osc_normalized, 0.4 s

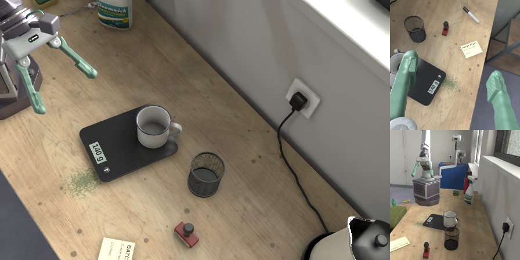R 227 -286 1245, 44 -56 -70, -80 -60 -3, 100. Camera 319 -757 1889, 17 48 -86, 98 -17 11

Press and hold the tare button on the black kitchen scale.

[0.013, -0.001, -0.092, 0.067, 0.022, 0.000, -0.19]
